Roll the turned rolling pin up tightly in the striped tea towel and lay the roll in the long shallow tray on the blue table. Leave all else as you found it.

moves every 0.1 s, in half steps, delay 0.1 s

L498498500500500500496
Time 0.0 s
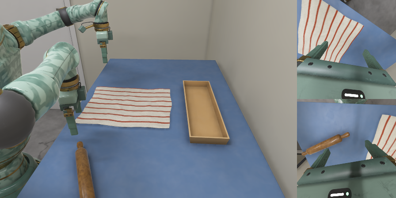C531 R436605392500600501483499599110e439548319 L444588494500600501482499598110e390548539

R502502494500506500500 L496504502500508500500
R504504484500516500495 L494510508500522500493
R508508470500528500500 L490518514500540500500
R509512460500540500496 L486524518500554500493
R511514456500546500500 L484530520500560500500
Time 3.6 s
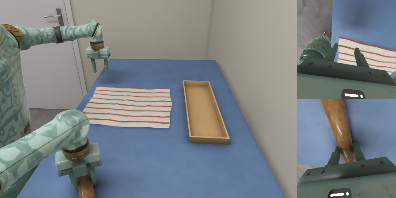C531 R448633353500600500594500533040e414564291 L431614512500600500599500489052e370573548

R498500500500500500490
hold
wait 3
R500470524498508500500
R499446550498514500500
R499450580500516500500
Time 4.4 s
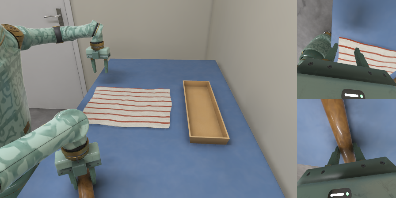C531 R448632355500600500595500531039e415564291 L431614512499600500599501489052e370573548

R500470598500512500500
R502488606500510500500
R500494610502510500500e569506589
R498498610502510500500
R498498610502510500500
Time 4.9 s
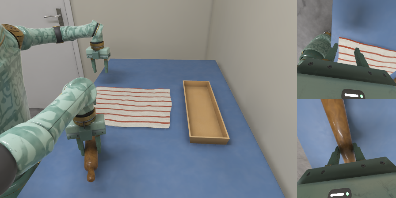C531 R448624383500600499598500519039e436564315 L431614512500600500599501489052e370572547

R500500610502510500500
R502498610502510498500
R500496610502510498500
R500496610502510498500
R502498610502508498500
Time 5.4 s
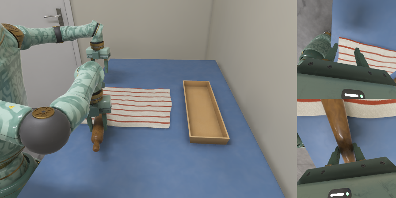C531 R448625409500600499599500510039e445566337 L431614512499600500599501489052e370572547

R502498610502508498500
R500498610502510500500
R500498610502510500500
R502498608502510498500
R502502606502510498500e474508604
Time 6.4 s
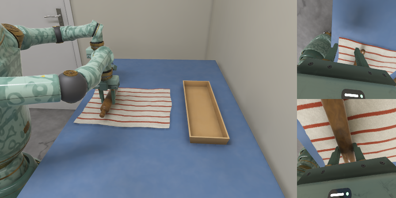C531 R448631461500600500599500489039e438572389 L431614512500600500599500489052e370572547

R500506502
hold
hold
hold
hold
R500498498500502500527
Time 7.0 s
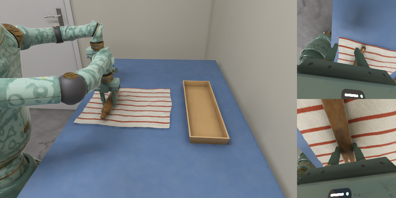C531 R448633461500600500599500489039e438572389 L431614512500600500599500489052e370572547

hold
hold
hold
R498480496 L496504492
R498444488 L490512478
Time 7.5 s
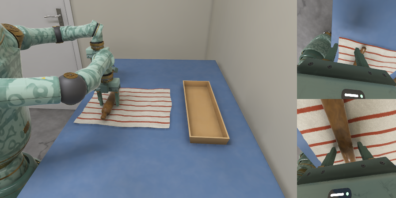C531 R448632461500600500599500488066e438572389 L431614512500600500599500489052e370573547

R484428472500500500495 L483518468
R461444457 L483520464
R441468445500500502490e523496444 L485526466
R427488437e519512444 L488532472
R423508437498500502496e513520450 L490536480
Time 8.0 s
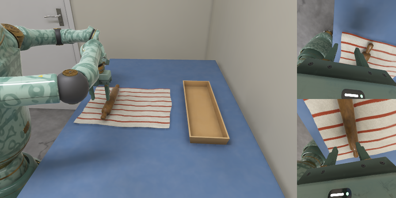C531 R438620449501600501599500488056e444567377 L427621503500600500599500489052e371576547

R421520441e505526460 L494540488
R429540457 L496542494
R444566481 L498542498
R464572497 L500542500
R482556500 L500540500
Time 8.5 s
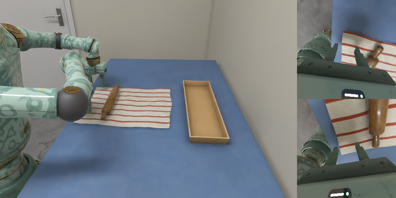C531 R422632441500600500599500488052e443577372 L427632502499600500599501489052e369582545

R494532500500498500500 L500528500
R498514498 L498512500
hold
hold
L500506500500500500500
L500508500
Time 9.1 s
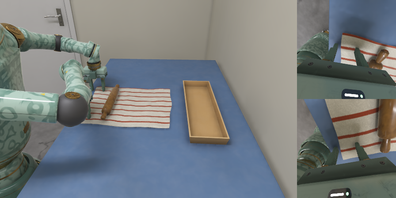C531 R421636441501600500599500489052e443579372 L427636502500600500599500489052e369583545

hold
hold
R498504500500500502489 L498506500500500504490
R498504500500500504479 L496504500500500504479
hold
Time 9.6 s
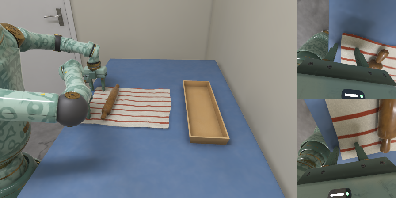C531 R421636441501600500599499489042e443579372 L427636502501600500599499489042e369583545

R496504500
hold
hold
hold
hold
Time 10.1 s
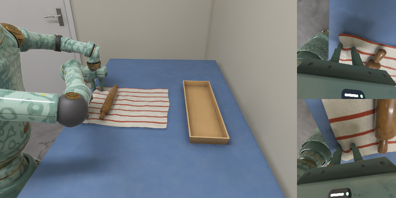C531 R421636441500600500599500489032e443579372 L427636502500600500599500489031e369583545

hold
hold
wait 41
R496506500500500502490 L496506500500500502490
hold
R496506498498500502497
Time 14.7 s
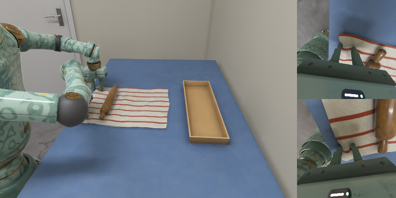C531 R421636441500600501599500489022e443579372 L427636502500600500599500489021e369583545

hold
hold
R496506498500500502500
hold
hold
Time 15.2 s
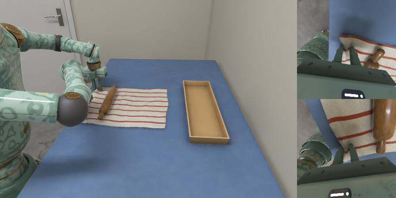C531 R421636441500600500599500489019e443579372 L426636502500600500599500489021e369583545

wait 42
R498506500498500502490 L496504500500500502490
hold
R496506498 L496506502500500502497
hold
L496506502500500502504
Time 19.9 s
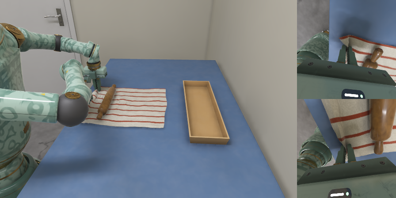C531 R421636441500600500599500488008e443579372 L426636502500600500599500489007e368583545

R496506500500500502495 L496506502500500502495
L496506500500500502495
L496506500500500502495
hold
hold
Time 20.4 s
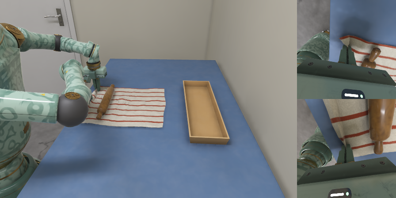C531 R421636441500600500599501488002e443579372 L426636502500600500599500489003e368583545

R496506498500500502490
hold
hold
hold
R504480498 L504478500
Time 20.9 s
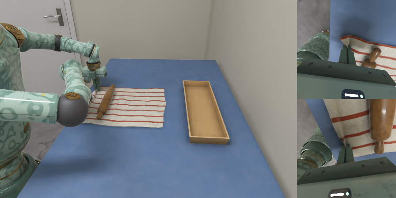C531 R421636441499600501599501488002e443579372 L426636502500600500599500488002e368583545

R512454498 L512452500
R522440498 L524438498
R530440496e510464494 L534442495
R542446495e510466488 L546448493
R552458493e508468486 L556460493
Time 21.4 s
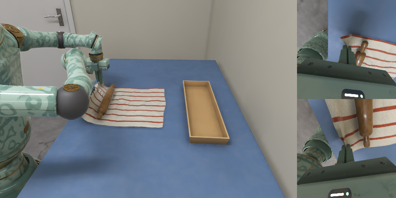C531 R426623441499600500599501488002e445572370 L432624501499600500599501489002e374579545

R560478491e506478484 L564478493
R564496491 L566496491
R558512493 L560512491e545522467
R552520493 L552520493
R542526495 L544526495
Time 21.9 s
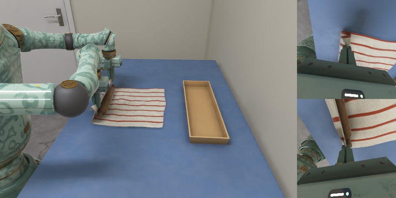C531 R442621439498600500599502489002e446567366 L448621499498600500599502489002e388580538

R534526495 L536528495
R526528498 L526530496
R518528498 L520528498
R512518498500500498500 L514518500
R510506498500500496510 L510508498500500498510
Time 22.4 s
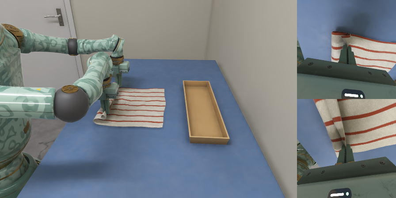C531 R450628438499600500599501488002e446570365 L457628498499600500599501489002e394585532

R510504498 L508502498
R508500498500500500511 L508498500500500498520
R506492498 L508490500
R504478498 L504478496
R498452488 L488458484
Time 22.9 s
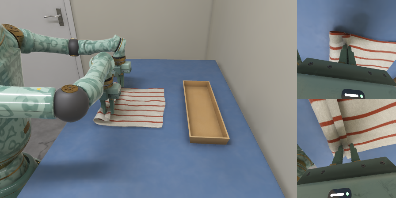C531 R452627437500600500599500488022e446570365 L459628498500600500599500489011e395585530

R488432474 L469446468
R469432460 L451462447
R453446449e503478454 L439488431500500502500
R445458443e501488450 L433502425
R441462441 L433504425
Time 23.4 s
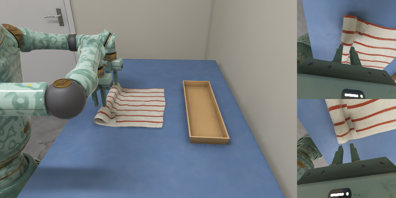C531 R445612428500600501599500488022e448562357 L448620486500600500599500489022e395580533

R439462441 L431504423e510504492
R445466447 L435502429e516504486
R465478465498500502500 L457502455
R486492486 L484500482
hold
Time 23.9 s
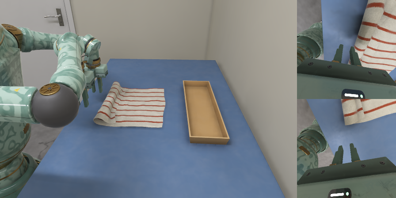C531 R434604416500600500599500489022e447559345 L434621470500600500599500489022e397580531

L500500500
L498502500
L492508500
L490516500
L514522498
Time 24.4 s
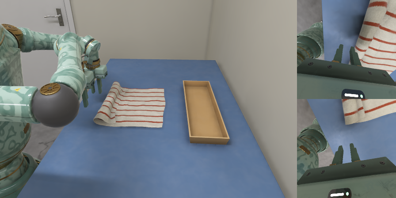C531 R433605416500600500599500489022e447559346 L434622470500600500599500489022e397580531

L542522495
L558516493
L562510491
L572504491
L582506491e537512451
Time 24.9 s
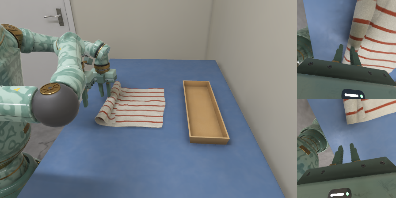C531 R433605416500600500599500489022e447559346 L446626469500600500599500489022e401584526

L586506489e539512445
L584504489e539506443
L586502489e539500439
L582504491e535500439
L550488493
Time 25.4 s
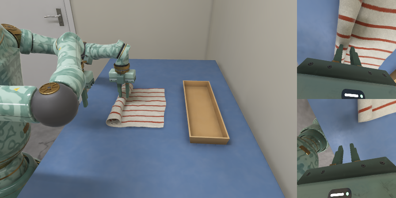C531 R433605416500600500599500489022e447559346 L468625466499600500599501489022e412584511

L508470498
L458466505
L422480509
L406504512
L412520511
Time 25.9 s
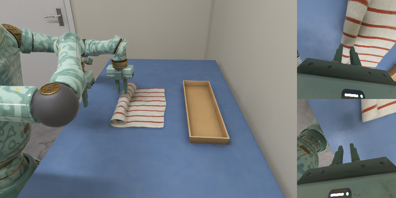C531 R433605416500600500599500489022e447559346 L459621467501600500599499489022e409581517

L464524505
L522520496
L556516491e525516458
L564514491
L572508491
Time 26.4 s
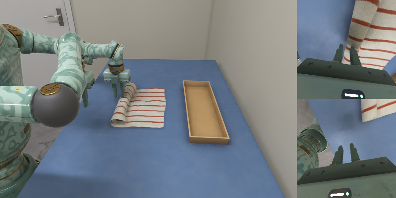C531 R434605416500600500599500489022e447559346 L462626467500600500599500489022e409584516

L578508491
L584508489
L584504489
L584508489
L578508489
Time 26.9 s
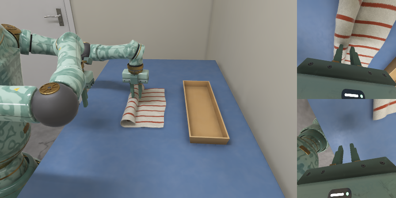C531 R433605416500600500599500489022e447559346 L483625465499600500599501489022e419582499

L546492493
L508470498
L460466507
L424478511
L406494514
